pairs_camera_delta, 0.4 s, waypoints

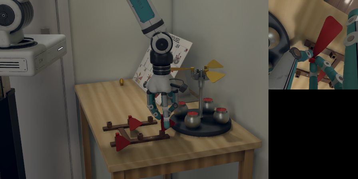R 95 88 1288, 3 96 29, -97 -4 23, 11, tips 0 -13 146, 101 -33 139, 6 9 146, -9 13 146, -100 -33 140. Base. Camera 1357, -3 -95 -31

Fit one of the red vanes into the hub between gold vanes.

position x=+4 y=-83 z=-21 rotation rx=+2.4 ry=+28.6 rz=+9.1 grip=-11 thumb thumb_x=+0 thumb_y=+9 thumb_z=-5 index index_x=-1 index_y=+1 index_z=+1 middle middle_x=-4 middle_y=-7 middle_z=-4 ring ring_x=+5 ring_y=-8 ring_z=-4 little little_x=+0 little_y=+0 little_z=+0 | base forward=+0 left=+0 turn_left=+0.0
